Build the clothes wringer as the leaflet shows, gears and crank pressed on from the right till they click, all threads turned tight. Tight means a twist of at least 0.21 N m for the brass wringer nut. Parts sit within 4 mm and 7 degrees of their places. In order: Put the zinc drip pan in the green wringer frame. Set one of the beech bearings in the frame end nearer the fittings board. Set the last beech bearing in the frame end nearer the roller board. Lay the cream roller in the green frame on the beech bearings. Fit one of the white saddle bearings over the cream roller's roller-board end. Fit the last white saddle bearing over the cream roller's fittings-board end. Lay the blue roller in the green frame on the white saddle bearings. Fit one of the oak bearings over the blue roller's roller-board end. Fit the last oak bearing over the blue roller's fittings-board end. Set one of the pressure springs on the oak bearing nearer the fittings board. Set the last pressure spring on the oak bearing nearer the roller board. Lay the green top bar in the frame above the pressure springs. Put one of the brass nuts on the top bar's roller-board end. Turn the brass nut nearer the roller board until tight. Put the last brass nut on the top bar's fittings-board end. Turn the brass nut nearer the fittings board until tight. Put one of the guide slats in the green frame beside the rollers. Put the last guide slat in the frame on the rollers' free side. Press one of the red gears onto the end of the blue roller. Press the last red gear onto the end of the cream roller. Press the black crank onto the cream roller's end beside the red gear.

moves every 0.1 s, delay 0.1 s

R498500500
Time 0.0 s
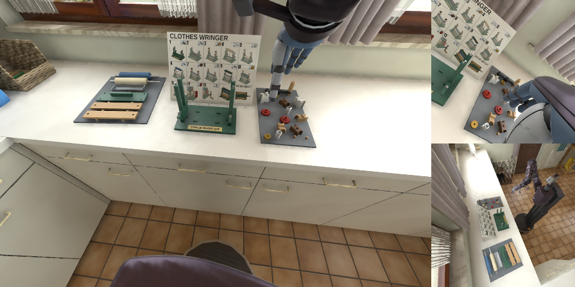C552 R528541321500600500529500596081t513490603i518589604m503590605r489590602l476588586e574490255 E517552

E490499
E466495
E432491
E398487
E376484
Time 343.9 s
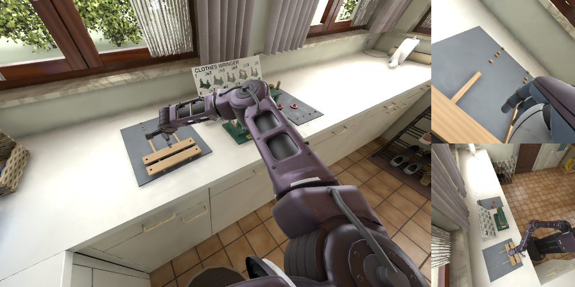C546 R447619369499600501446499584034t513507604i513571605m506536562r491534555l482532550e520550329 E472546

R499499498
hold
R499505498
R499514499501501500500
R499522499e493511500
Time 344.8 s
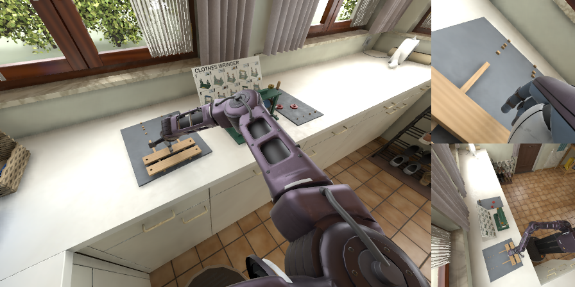C546 R447631369499600502447498585034t513507604i513571605m506536562r491534555l482532550e517558329 E472546

R500507498t500507500i500493500m500500499l500500499
Rt500504500i500496500m499500500
R500500499500500499500t501506499i501494499
R500500499t501516497i502484497m500500498r500500498l501501498
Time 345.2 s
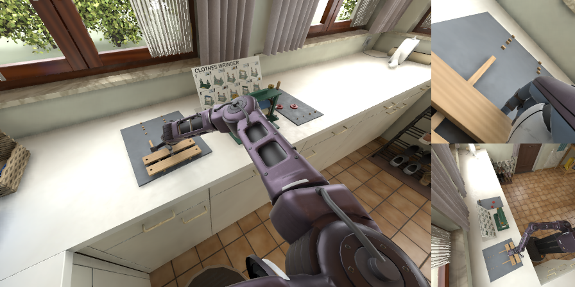C546 R447634369499600502447498585027t512512605i512567605m505536562r491534555l482532550e517559329 E472546

Rt502525494i503475494
Rt502525494i503475494m500500497r500500498l501501498
Rt502526493i503474493m500500497r500500498l501500498
Rr500500498
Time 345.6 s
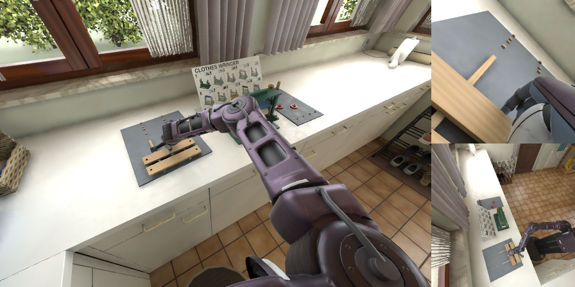C546 R447634369500600502447499585025t513513604i514565605m505536559r491534553l482533548e517559329 E472546

Rm500500497r500500498l500500498
Rr500500498l500500498
R499497499
R500485499m500500498r500500498l500500498
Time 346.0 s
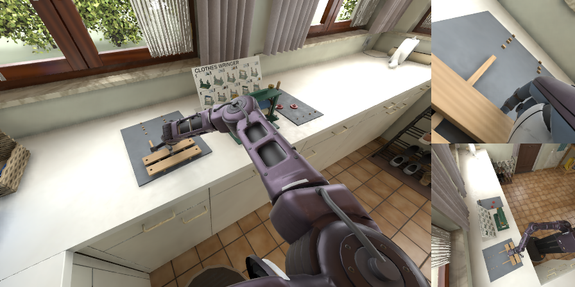C546 R447634369500600502447499585025t513514604i514565605m505536556r492534551l482533545e517559329 E472546

R502470499
R510459501
R521457504t503526494m500501498r500501498l500501499e526470503
R535456508500501500500e537468502
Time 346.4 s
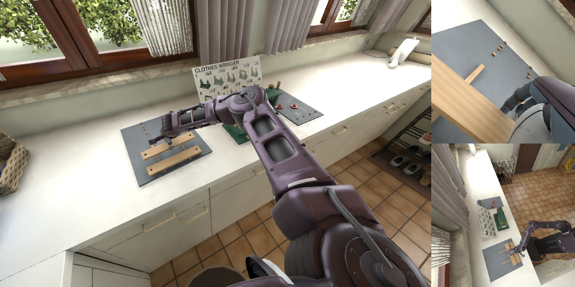C546 R451620370500600502447498585025t513514604i514565605m505537554r492534549l482534543e523550330 E472546

R544455510501501501500e544469500
R549455511
R550455512501501500500
R551455512
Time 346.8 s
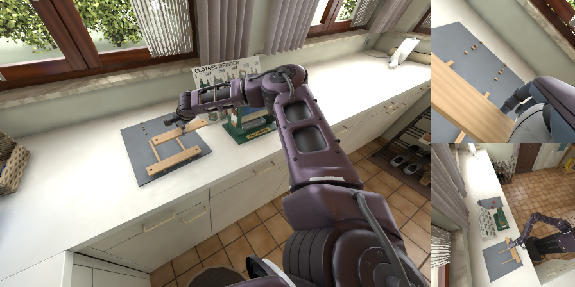C546 R469603375498600503448497585025t513513605i514565605m505537553r492535548l482534543e541539328 E472546

R550455512500501500500
R550455512500501500500
R551455513e539487484
R554459513501502500500e537491483
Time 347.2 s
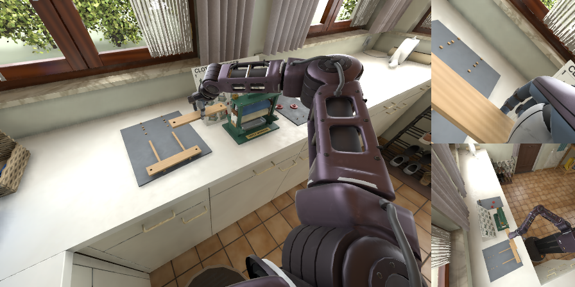C546 R489586380498600503449496586025t513513605i514565605m505537553r492535548l482534543e558534323 E472546

R557464513e537496482
R560473514501502500500e535504483
R563481515501502500500t504526493i501474493r500501499l500501500e532507484
R565490516501502500500
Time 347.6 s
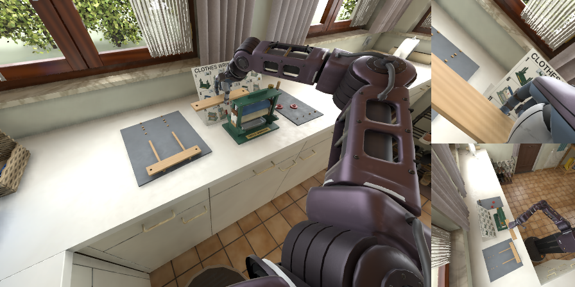C546 R512575386498600505451495587025t513513605i513565605m505537553r492535547l482535543e572534316 E472546

R566495516501502500500
R566499516501502500500
R566501517501502500500
R564509516501502500500t499526493
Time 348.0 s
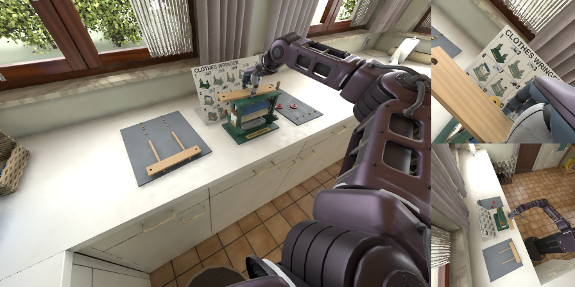C546 R538574393497600506454493588025t516513605i511565605m505537553r492536547l482535543e581540311 E472546

R559520514501502500500
R545538511501502500500e507514496
R529553507e504515498
R512563503e501517500
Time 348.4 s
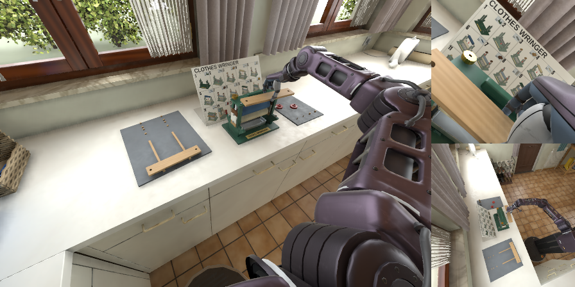C546 R556587398496600506455492589025t514514605i511565605m505537553r492536547l482535543e584545310 E472546

R503564500e498519503
R498555500e494515506
R496544503
R493530510t499526493
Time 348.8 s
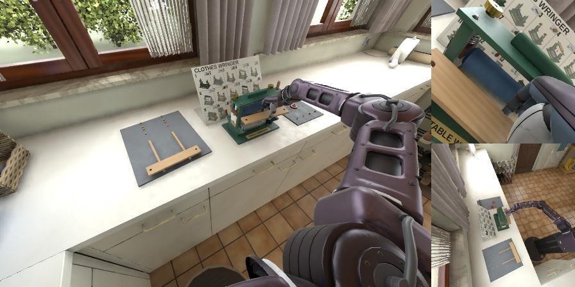C546 R557609399496600507456493589025t514514605i511565605m505537553r492536547l482535543e582552312 E472546

R491521514
R492510511
hold
hold
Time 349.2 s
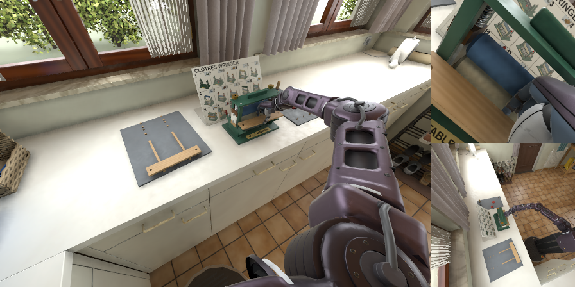C546 R555616403497600506456493589025t512514604i511565605m505537553r492536547l482535543e576555316 E472546

hold
hold
hold
hold
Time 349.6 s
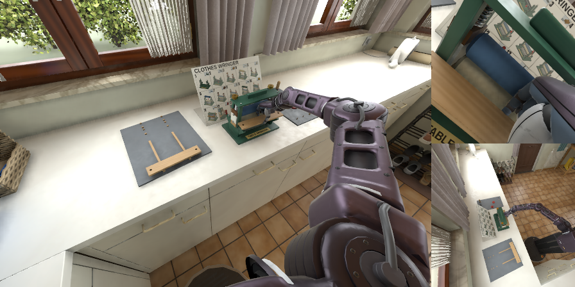C546 R555615403497600507456493589025t512514604i511565605m505537553r492536547l482535543e576555316 E472546

R498498499
hold
hold
hold
R498500498501499500500
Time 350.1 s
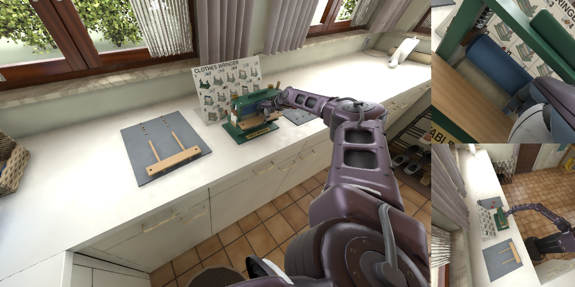C546 R555615403497600507456493589025t512514604i511565605m505537553r492536547l482535543e576555316 E472546

R498501497501497501500
R498502497500496502500
R499502498
R499502499
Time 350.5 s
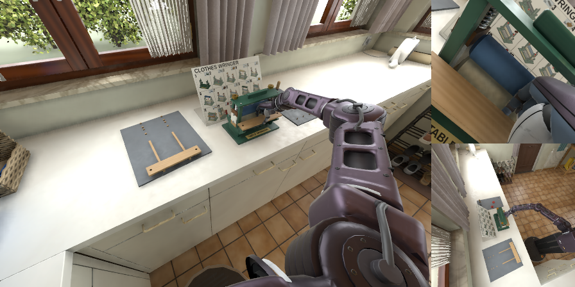C546 R554616403495600507453491588025t512514604i511565605m505537553r492536547l482535543e576556316 E472546

R499503498
R499503498
R499503498
R499502499t500525494i505473493
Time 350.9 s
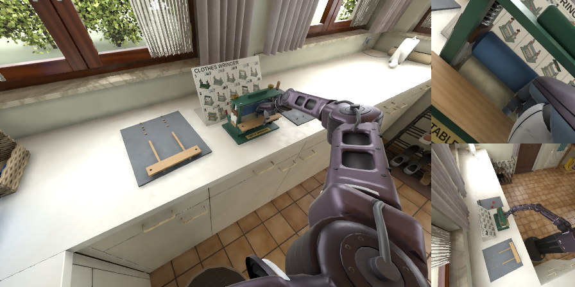C546 R554618403494600507452491587025t512514604i511565605m505537553r492536547l482535543e575557317 E472546

R499502499
R499502499
R499503498
R499502498501499500500
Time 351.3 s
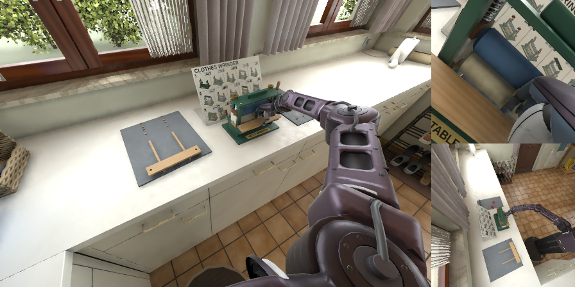C546 R554619403494600507453491588025t512513605i514565605m505537553r492536547l482535543e575558317 E472546

hold
R499499499500500500500
hold
R499499498
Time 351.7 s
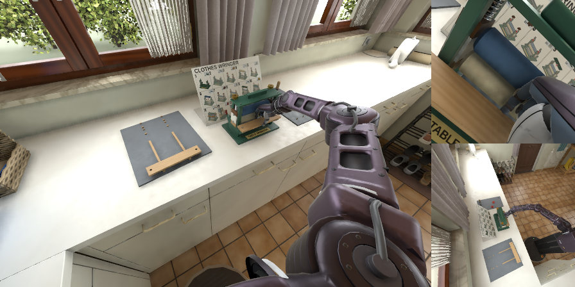C546 R554619403494600507453491588025t512513605i514564605m505537553r492536547l482535543e575558317 E472546

hold
Rt501526493i502474493
hold
Rt500519496i501481496
R499499498500499500500t500505499i501494499
Rt500498500i501501500
